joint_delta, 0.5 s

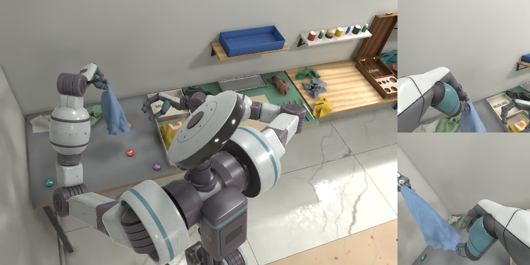R joints 43 66 -47 113 84 -15 50, 647 -185 236, 7 88 -46, 100 -7 1, 41, tips 21 27 153, 29 88 154, 6 88 154. L joints 63 15 -21 109 47 -90 30, 727 -10 451, 0 -46 -89, -92 35 -18, 0, tips 20 -50 153, 30 -62 155, 6 -58 153. Torso joints 524. Base. Camera -303 412 1531, 43 -44 -78, -61 -79 10

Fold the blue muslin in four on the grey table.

R500500500500500500500501t500499500i500500500m500500500 L500500500500500499500500t506468485i498523490m501508495 B500500500
